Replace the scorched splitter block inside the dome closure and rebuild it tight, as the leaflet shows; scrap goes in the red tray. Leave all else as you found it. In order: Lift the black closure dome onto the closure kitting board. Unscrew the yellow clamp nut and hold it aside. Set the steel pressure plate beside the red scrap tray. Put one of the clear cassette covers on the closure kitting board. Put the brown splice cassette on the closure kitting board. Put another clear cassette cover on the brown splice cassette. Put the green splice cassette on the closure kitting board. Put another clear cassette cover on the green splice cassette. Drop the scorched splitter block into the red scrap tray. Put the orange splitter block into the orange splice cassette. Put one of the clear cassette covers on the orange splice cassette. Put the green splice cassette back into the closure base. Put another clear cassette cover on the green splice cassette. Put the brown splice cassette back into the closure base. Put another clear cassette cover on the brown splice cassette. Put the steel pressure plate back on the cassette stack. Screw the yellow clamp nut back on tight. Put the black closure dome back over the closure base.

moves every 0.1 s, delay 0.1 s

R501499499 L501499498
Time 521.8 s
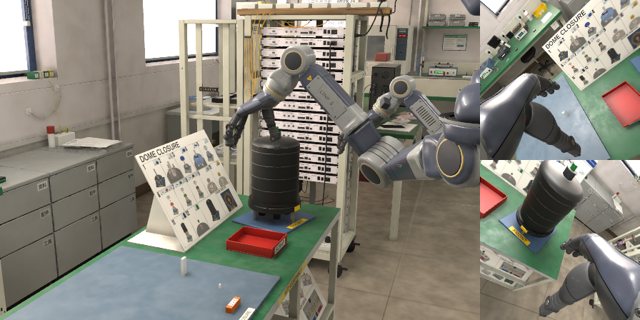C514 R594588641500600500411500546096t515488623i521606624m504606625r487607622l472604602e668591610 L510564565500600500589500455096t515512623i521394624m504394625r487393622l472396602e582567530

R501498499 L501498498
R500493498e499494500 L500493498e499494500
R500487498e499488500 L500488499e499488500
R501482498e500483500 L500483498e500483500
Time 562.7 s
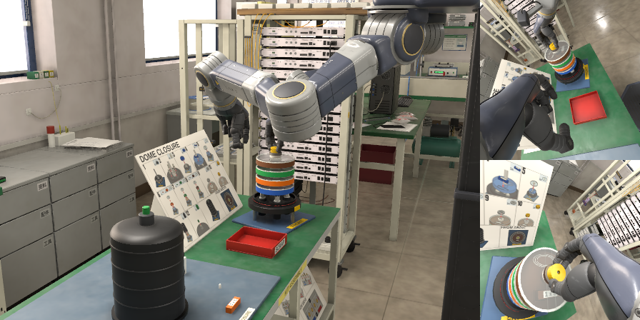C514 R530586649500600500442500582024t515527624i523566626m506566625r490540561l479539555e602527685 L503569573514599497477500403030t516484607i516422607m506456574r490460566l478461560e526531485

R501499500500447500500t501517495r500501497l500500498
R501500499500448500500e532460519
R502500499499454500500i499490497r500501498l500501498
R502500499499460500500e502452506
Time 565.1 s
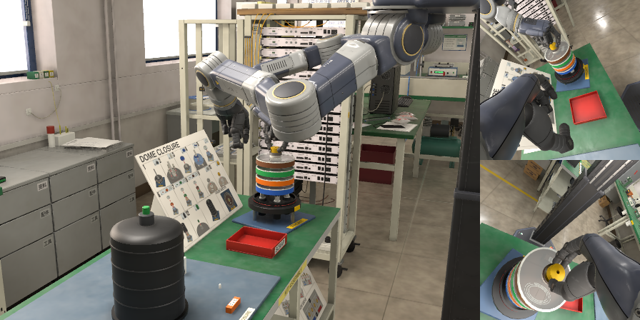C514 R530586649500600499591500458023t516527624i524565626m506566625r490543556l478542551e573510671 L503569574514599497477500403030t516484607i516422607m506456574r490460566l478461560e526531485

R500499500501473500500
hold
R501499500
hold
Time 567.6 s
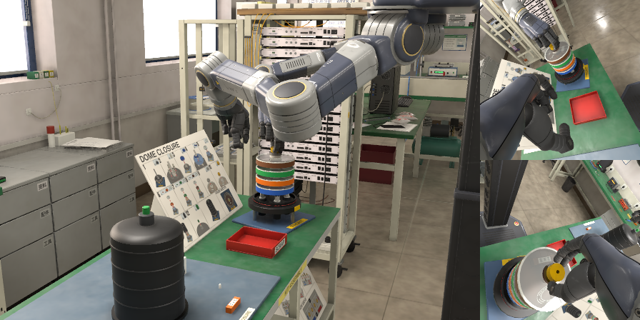C514 R530586649500600501499501400034t515522624i524572626m507572626r490541566l478540559e602515689 L504569574514599497477500403030t516484607i516422607m506456574r490460566l478461560e526531485

R501499499499551501500
R502499500499544501500e527484509
R501500499500539501500e511467506
R501500499500533501500
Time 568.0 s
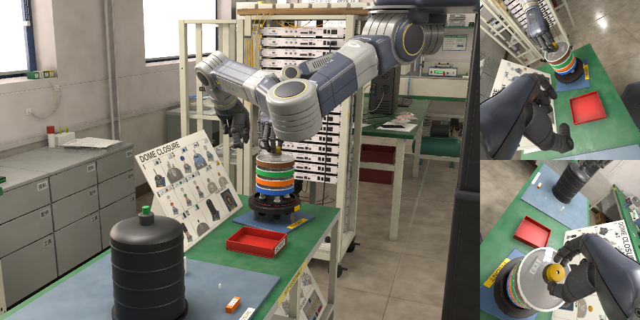C514 R530586649500600500432501426034t515522624i524572626m507572626r490541566l478540559e614505694 L504569574514599497477500403030t516484607i516422607m506456574r490460566l478461560e526531485

R501499499500522501500
R501499499500514500500e489472497
R501500499500512500500
R501500499500512500500
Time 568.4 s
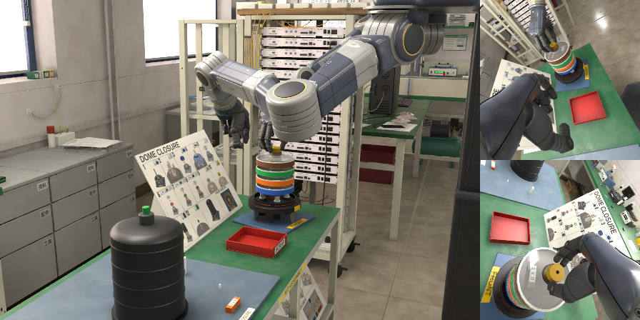C514 R530586649500600500412500452034t515522624i524572626m507572626r490541566l478540559e609492693 L503569574514599497477500403030t516484607i516422607m506456574r490460566l478461560e526531485

R501499500500512500500e481472490
R502499499500511500500
R503500497499511500500
R502500498499512500500
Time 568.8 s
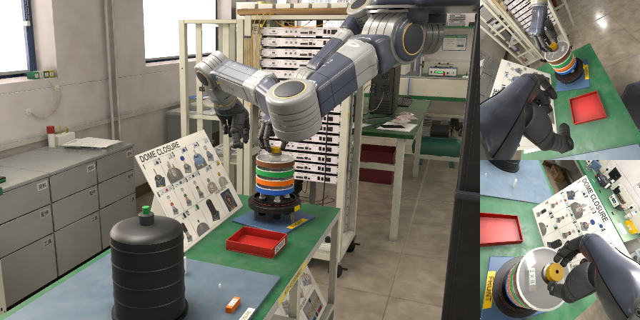C514 R530586649500600500406500467034t515522624i524572626m507572626r490541566l478540559e606486691 L503569574514599497477500403030t516484607i516422607m506456574r490460566l478461560e526531485

R502500500500516500500
R502500500501526500500
R500499501501536500500e510556501
R499498501501544501500e494550494
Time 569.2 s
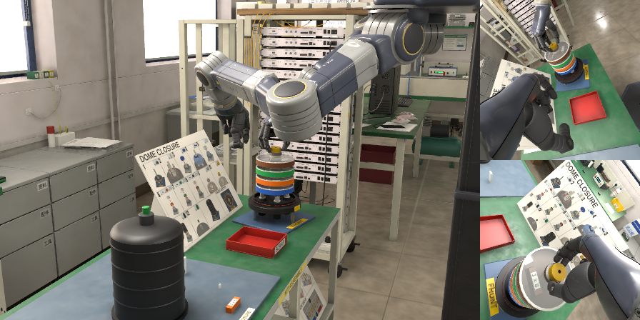C514 R531586649501600500400501500034t515522624i524572626m507572626r490541566l478540559e614507694 L504569574514599497477500403030t516484607i516422607m506456574r490460566l478461560e526531485

R499499499501550501500e476545487
R500500499500552500500
R501500499500553499500e456530476
R501500499501553499500e451520472
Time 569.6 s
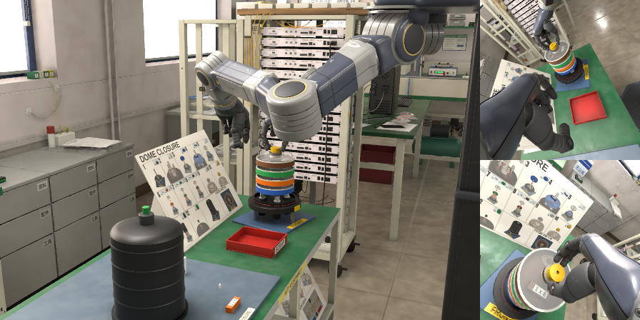C514 R530586649499600499427500569034t515522624i524572626m507572626r490541566l478540559e601524687 L503569574514599497477500403030t516484607i516422607m506456574r490460566l478461560e526531485

R501500498501552499500e456519469
R502500498501539499500
R503501498501517499500
hold
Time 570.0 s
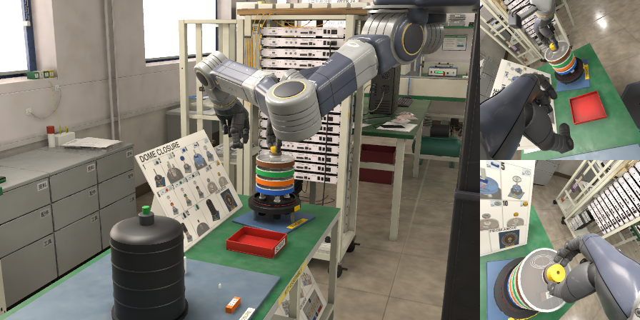C514 R530586649499600500484500599034t515522624i524572626m507572626r490541566l478540559e589531677 L503569573514599497477500403030t516484607i516422607m506456574r490460566l478461560e526531485

hold
Rt500501500i500497500m500498500
Rt500505500i500493500m500494500
Rt500505500i500493500
